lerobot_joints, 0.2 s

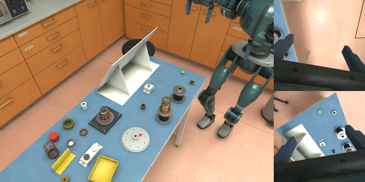R joints 118 40 -82 89 -67 115 -124, 438 -198 378, 0 0 -100, 0 100 0, 110. L joints 117 34 -93 83 -69 105 -129, 485 177 327, 0 0 -100, 0 100 0, 110. Torso joints 406. Base. Camera 1316 364 868, -45 -53 -72, -76 65 0
{"right_j1.pos": 117.9, "right_j2.pos": 39.6, "right_j3.pos": -82.0, "right_j4.pos": 88.7, "right_j5.pos": -67.2, "right_j6.pos": 115.2, "right_j7.pos": -124.1, "right_grip.pos": 100, "left_j1.pos": 117.0, "left_j2.pos": 34.5, "left_j3.pos": -92.8, "left_j4.pos": 83.1, "left_j5.pos": -69.0, "left_j6.pos": 104.9, "left_j7.pos": -129.0, "left_grip.pos": 100, "t1.pos": 406.1, "forward.pos": 0.0, "left.pos": 0.0, "turn_left.pos": 0.0}

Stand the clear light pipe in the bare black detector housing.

{"right_j1.pos": 118.0, "right_j2.pos": 39.8, "right_j3.pos": -81.9, "right_j4.pos": 89.0, "right_j5.pos": -67.1, "right_j6.pos": 115.2, "right_j7.pos": -124.1, "right_grip.pos": 100, "left_j1.pos": 117.1, "left_j2.pos": 34.5, "left_j3.pos": -92.7, "left_j4.pos": 83.4, "left_j5.pos": -69.0, "left_j6.pos": 104.9, "left_j7.pos": -128.8, "left_grip.pos": 100, "t1.pos": 406.1, "forward.pos": 13.9, "left.pos": 19.3, "turn_left.pos": -0.1}
